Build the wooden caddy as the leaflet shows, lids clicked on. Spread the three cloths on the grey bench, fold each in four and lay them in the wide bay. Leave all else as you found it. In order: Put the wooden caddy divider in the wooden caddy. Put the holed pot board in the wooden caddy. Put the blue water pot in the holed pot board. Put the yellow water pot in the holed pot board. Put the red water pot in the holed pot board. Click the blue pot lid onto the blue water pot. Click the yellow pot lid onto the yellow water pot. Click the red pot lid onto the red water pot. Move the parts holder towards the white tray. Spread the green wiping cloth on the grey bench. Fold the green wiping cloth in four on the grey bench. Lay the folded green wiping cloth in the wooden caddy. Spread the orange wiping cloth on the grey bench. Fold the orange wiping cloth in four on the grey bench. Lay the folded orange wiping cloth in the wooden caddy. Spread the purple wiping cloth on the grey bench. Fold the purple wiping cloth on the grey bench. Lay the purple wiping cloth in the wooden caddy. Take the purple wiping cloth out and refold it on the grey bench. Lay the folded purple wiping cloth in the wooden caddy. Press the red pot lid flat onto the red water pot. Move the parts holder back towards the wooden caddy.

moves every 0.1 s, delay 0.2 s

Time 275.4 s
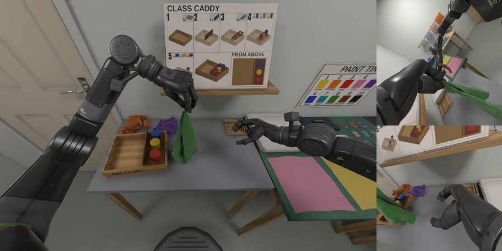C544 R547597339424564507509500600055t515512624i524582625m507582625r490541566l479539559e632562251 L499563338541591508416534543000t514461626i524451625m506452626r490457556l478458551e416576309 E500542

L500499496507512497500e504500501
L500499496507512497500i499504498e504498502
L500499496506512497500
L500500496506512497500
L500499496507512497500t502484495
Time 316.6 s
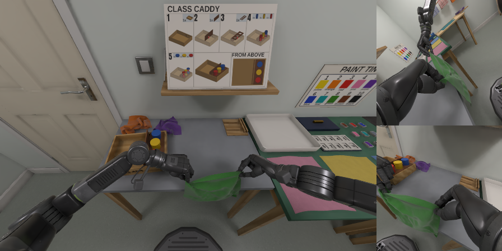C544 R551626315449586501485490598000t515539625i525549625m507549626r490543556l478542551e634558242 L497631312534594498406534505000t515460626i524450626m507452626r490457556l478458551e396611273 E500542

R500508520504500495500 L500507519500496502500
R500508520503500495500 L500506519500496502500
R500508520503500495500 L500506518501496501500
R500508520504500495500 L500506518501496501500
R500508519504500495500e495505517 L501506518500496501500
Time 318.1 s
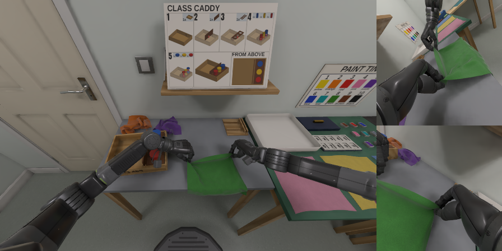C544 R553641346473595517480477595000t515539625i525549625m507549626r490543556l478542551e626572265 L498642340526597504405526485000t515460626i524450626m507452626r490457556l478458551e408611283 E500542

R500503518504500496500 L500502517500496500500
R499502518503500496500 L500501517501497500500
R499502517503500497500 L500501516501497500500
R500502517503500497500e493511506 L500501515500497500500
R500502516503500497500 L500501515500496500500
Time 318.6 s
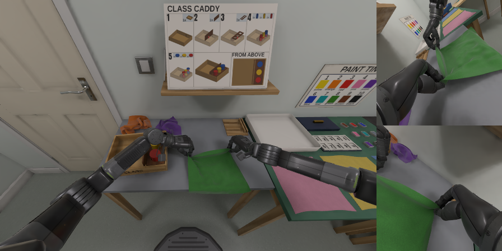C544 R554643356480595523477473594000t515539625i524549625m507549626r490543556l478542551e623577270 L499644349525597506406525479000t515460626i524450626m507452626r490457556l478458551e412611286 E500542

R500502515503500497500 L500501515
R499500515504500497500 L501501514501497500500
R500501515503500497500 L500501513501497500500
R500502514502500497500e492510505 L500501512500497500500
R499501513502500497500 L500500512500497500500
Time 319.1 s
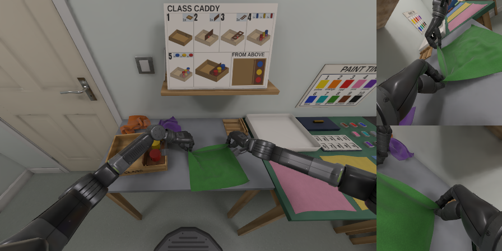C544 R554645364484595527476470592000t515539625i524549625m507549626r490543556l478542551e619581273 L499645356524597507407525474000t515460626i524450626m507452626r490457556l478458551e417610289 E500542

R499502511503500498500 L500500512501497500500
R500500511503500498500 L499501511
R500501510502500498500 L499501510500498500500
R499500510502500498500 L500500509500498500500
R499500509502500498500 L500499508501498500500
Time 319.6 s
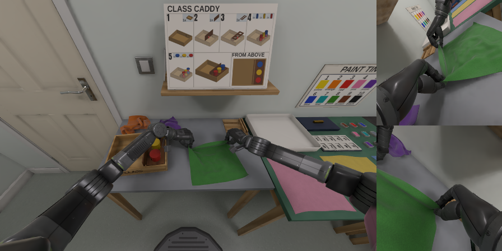C544 R555646371488594531474467591000t515539625i524549625m507549626r490543556l478542551e615585276 L500647364524597508408525470000t515460626i524450626m507452626r490457556l478458551e420609292 E500542

R499499505e496505502
Re499504500 L499499501
hold
L499499499
hold
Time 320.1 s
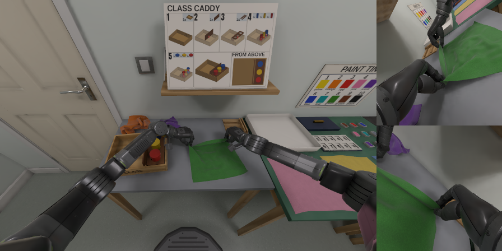C544 R555647374490594533474466590000t515539625i524549625m507549626r490543556l478542551e613587278 L500647366524597509409525468000t515460626i524450626m507452626r490457556l478458551e422608293 E500542

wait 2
Rt501507498i499500500m500499498r500499502l500499501 Lt500492497i499500499m500500498r500501502l500501501
Rt500496499i501511501m500511499r500499504l501498503 Lt500505499i500489501m500489499r500503506l501502505
Rt500488499i500517501m500516499r500498508l501498507 Lt500513499i501484500m500481499r500502508l500501505
Rt499485500i499518500m499517500 Lt499515499i500484500m500482500r500501507l501502507
Rt500490500i499511499m499510500r500499505 Li500490499m500490500
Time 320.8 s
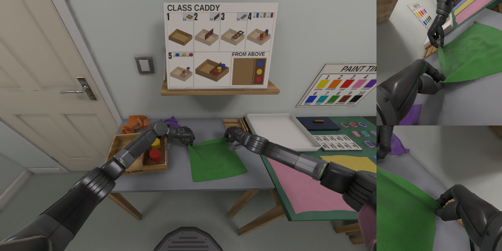C544 R555646374490594533474466590002t516538624i525554626m507556625r490542559l479540554e613587278 L500646366524597509409525468002t516462625i524445627m507445625r490459560l478460554e422608293 E500542

Rt500496500m500504500l500500502 Lt500504500i499496499
Lr500501501l500500501
Rr500500501
hold
hold
hold
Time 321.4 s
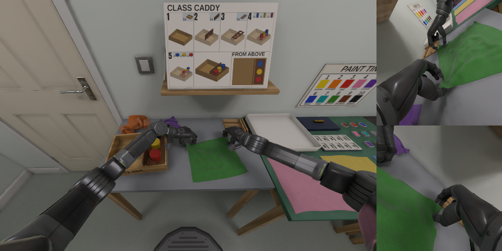C544 R555646374490594533474466590029t515525624i524569625m506569625r490540566l479539559e613587278 L500646366524597509409525468028t515475624i524432625m507431625r490460566l479461560e422608293 E500542

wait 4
R501498501 L497499502
R503498503 L495499506
R505498504 L493498509
R506498505 L492498510
R507497506 L490498512
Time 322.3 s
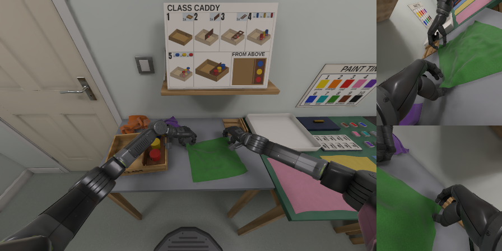C544 R555646375490594533474466590029t515525624i524569625m507569625r490540566l479539559e613586278 L499647367524597509409525468028t515475624i524432625m507431625r490460566l479461560e422607294 E500542

R507495506 L490497512
R507490505 L490492511
R507485504 L491487509500499500500
R504482502 L494483505500496499500
R501482500 L497483500500492499500e489496499
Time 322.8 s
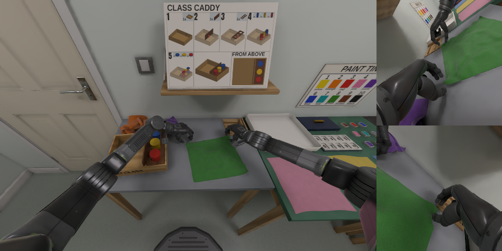C544 R559645378490594533474466590029t515525624i524569625m507569625r490540566l479539559e614584279 L495646373524597509409525468028t515475624i524432625m507431625r490460566l479461560e424604296 E500542

R498483497 L499483496500490500500
R498484496 L500483495500489500500
R498486497 L501484495499490500500
R498487497 L501485496499491499500
R499488497 L501487496500492499500
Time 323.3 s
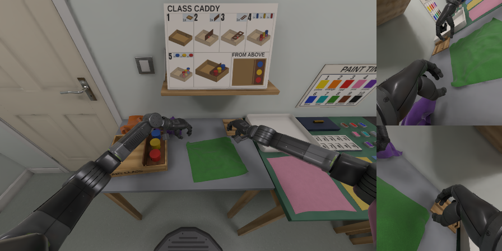C544 R561637379490594533474466590029t515525624i524569625m507569625r490540566l479539559e616579279 L494637375523597512414526456028t515475624i523432625m507431625r490460566l479461560e419603296 E500542

R499489498 L501489496500493499500
R499493499 L500492497500496500500
R499497499
hold
L499499500
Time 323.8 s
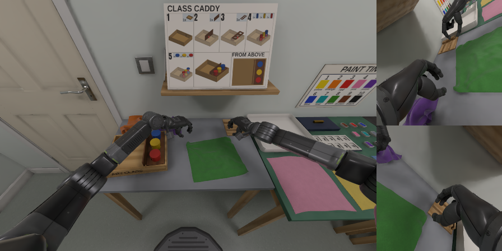C544 R560632378490594533474466590029t515525624i524569625m507569625r490540566l479539559e617576279 L495632373522596514421526445028t515475624i523432625m507431625r490460566l479461560e416603295 E500542

hold
hold
hold
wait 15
R498499499499500499500 L499499499500496500500
R497499499498500499500 L500499499499493501500
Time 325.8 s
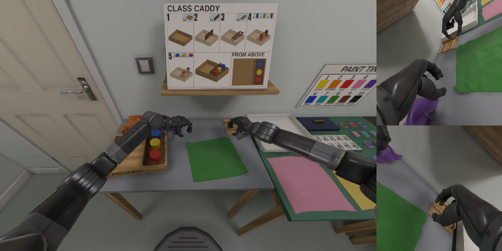C544 R560632378490594533474466590029t515525624i524569625m507569625r490540566l479539559e617576279 L494632373522597514421526445028t515475624i523432625m507431625r490460566l479461560e416603295 E500542

R496499499497500499500 L500500498498489501500
R496500499496500499500 L501500498498487501500
R496502499495500498500 L502500497497485501500
R496502500495500498500 L502500497497485501500
R496502500496500498500 L503501497498485502500
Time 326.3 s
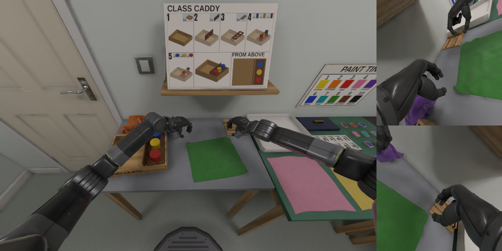C544 R559633378492596528473471592029t515525624i524569625m507569625r490540566l479539559e616575281 L495632373518597515431523432028t515475624i523432625m507431625r490460566l479461560e417605294 E500542

R496503499496500499500 L503501497498485502500
R497504499496500499500 L503502497498485501500
R497505500495500498500 L503502496498485501500
R497506500495500498500 L504503496497485502500
R497505500495500498500 L505503496497485502500
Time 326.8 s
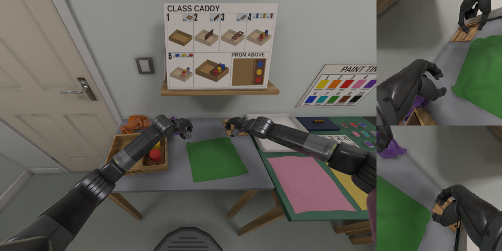C544 R558635378494598520473479594029t515525624i524569625m507569625r490540566l479539559e614573284 L496633372512598514452518414028t515475624i523432625m507431625r490460566l479461560e422608292 E500542

R497506499496500499500 L505505495497485502500
R497506499496500499500 L505505495498485501500
R498507499495501498500 L505506495498485501500
R498506500495501498500 L505506495498485502500
R499507500 L506507495497485502500e519501502
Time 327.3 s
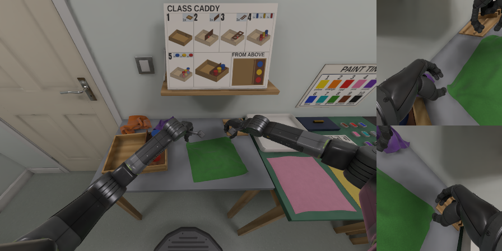C544 R557639377497599511472488595029t515525624i524569625m507569625r490540566l479539559e611573288 L499636370506599512476513404028t515475624i523432625m507431625r490460566l479461560e430612291 E500542

R500507500498500499500 L506508495497485502500
R499509499 L506510494498487502500
R499510499 L506512494498489501500
R499509499 L505515494499493500500
R499506499 L504516495
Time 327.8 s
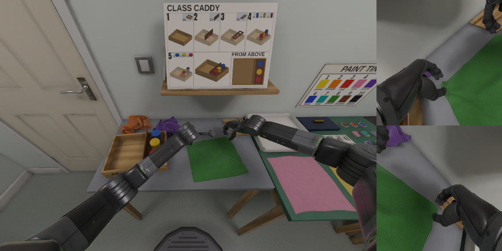C544 R557643378498600507473493596029t515525624i524569625m507569625r490540566l479539559e609574290 L501640368500600508499508400028t515475624i523432625m507431625r490460566l479461560e440613291 E500542

R499502499 L502511497
R499500499
hold
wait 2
R499499499 L499499499
R499500499 L499500499
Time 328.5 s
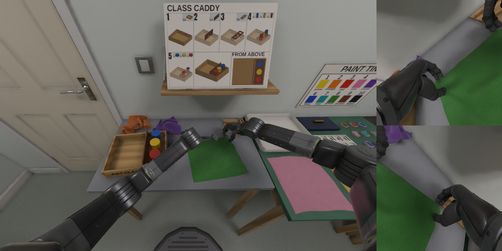C544 R557646378499600507473493596029t515525624i524569625m507569625r490540566l479539559e608575290 L503646366500600507505507400028t515475624i523432625m507431625r490460566l479461560e443615289 E500542

R499502499 L499502499
R499503498 L499503498
R499503498 L499504498
R499503498 L499504499500501500500
R499503498 L499503499
R499504498 L500503499
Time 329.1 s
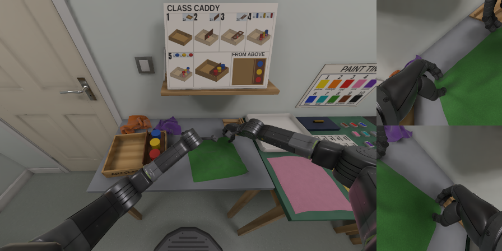C544 R557648377499600507473493596029t515525624i524569625m507569625r490540566l479539559e608576290 L503648366500600507505507400028t515475624i523432625m507431625r490460566l479461560e443615288 E500542

R499503498 L500503498
R499499499 L499499499
hold
hold
Lt500501500
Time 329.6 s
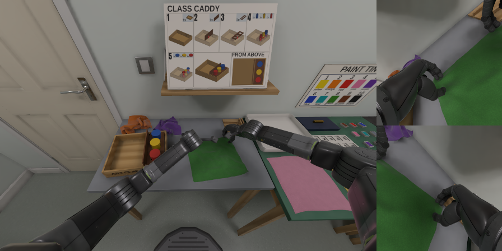C544 R557649377499600507473493596028t515526624i524569625m507569625r490540566l479539559e608577291 L504649366500600507504507400027t515473624i523432625m507431625r490460566l479461560e443616289 E500542

R500499499
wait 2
L500500500t500501500
R499501499
Rt500500501 L499501499
R499502499
hold
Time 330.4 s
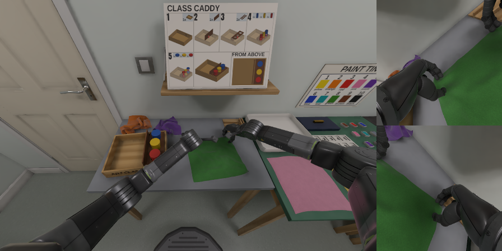C544 R557649377499600507473493596028t515525624i524569625m507569625r490540566l479539559e608577290 L504649366500600507504507400028t515475624i523432625m507431625r490460566l479461560e443616288 E500542

L499502500
hold
Lt501501501
Rt501499500 Lt501498500m500501500
Lt501493499i500503500m499504499r500499498l500499498
Lt501492498i500504499r500500497l501500497
Lt501495499r500500497l501500497
Lt500499500i500501500m500501500r500500497l501500498
